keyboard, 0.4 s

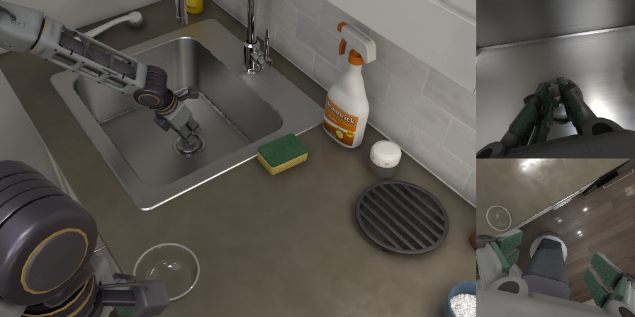R -145 509 198, 0 100 0, -19 0 -98, 112. L -134 958 1001, 31 91 28, 70 -2 -71, 19. Camera 1737, 0 73 69, 100 0 0

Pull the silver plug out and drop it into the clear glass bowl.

L> d1 r57 s19 e1 x19
